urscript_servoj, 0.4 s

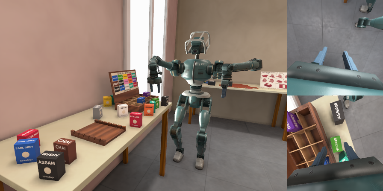R joints 106 22 -122 54 -55 92 -152, 559 -216 150, -25 2 -97, 7 100 0, 56. L joints 112 59 -111 104 -80 84 -52, 450 297 152, 1 -1 -100, -100 8 -1, 51. Torso joints 348. Base. Camera 1764 329 405, -86 -47 -22, -48 88 2
servoj([1.8579, 0.3849, -2.1239, 0.9402, -0.9631, 1.6137, -2.6494]) # right
rq_move(126) # right
servoj([1.9555, 1.0377, -1.9438, 1.8228, -1.3923, 1.4742, -0.9118]) # left
rq_move(137) # left
set_torso([0.348])
set_base([0.000, 0.000, 0.0000])

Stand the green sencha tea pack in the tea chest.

servoj([1.7799, 0.3722, -2.1247, 0.9127, -0.9830, 1.5697, -2.6526]) # right
servoj([1.9560, 1.0386, -1.9439, 1.8242, -1.3924, 1.4744, -0.9114]) # left
